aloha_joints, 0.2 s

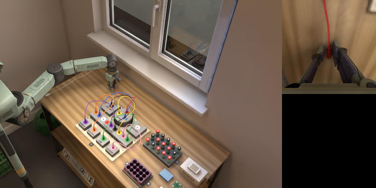R joints -28 91 90 58 90 91 57, 889 -13 800, 0 0 -100, -100 -5 0, 22. Torso joints 616. Base. Camera 0 -1098 2170, 52 47 -71, 70 -71 4
[-0.484, 1.587, 1.563, 1.010, 1.564, 1.591, 0.991, 0.18, 0.616, 0.000, 0.000, 0.000]

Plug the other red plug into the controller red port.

[-0.485, 1.586, 1.563, 1.011, 1.565, 1.589, 0.984, 0.18, 0.616, 0.000, 0.000, 0.000]
